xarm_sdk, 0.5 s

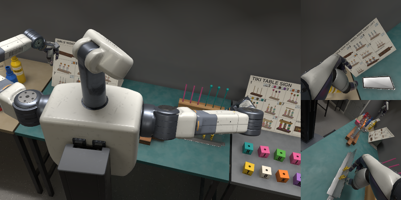R 432 -517 119, 0 0 -100, 13 99 0, 11, tips 15 29 125, 15 65 126, 6 44 74, -10 40 66, -22 39 60. L 622 361 313, 0 0 -100, -99 17 0, 27, tips 15 -18 124, 15 -76 126, 7 -44 74, -10 -40 66, -21 -39 59. Base. Camera -561 -174 1281, 71 1 -71, 8 -99 7
right.set_servo_cartesian([432.4, -516.8, 118.5, 179.8, -0.2, 172.4])
right.set_gripper_position(96)
right.move_thumb(14.8, 28.7, 124.7)
right.move_index(15.2, 65.1, 126.0)
right.move_middle(6.3, 43.8, 73.8)
right.move_ring(-9.7, 40.2, 65.6)
right.move_little(-21.6, 39.3, 59.6)
left.set_servo_cartesian([622.0, 361.3, 313.4, -180.0, -0.2, -99.5])
left.set_gripper_position(241)
left.move_thumb(15.1, -17.6, 124.0)
left.move_index(15.1, -75.8, 125.5)
left.move_middle(6.7, -43.9, 74.1)
left.move_ring(-9.9, -40.3, 66.1)
left.move_little(-21.5, -39.2, 59.2)
base.move(0.0, 0.0, 0.0)

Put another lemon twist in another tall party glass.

right.set_servo_cartesian([434.3, -516.2, 74.7, 179.8, -0.3, 172.4])
right.set_gripper_position(91)
right.move_thumb(14.7, 28.7, 124.8)
right.move_index(15.1, 64.8, 125.9)
right.move_middle(6.2, 43.9, 74.0)
right.move_ring(-9.7, 40.1, 65.7)
right.move_little(-21.5, 39.4, 59.6)
left.set_servo_cartesian([621.9, 361.4, 313.5, -180.0, -0.2, -99.5])
left.set_gripper_position(238)
left.move_thumb(15.2, -17.3, 123.9)
left.move_index(15.1, -76.4, 125.6)
left.move_middle(6.7, -43.8, 73.4)
left.move_ring(-9.9, -40.3, 66.3)
left.move_little(-21.3, -39.3, 59.2)
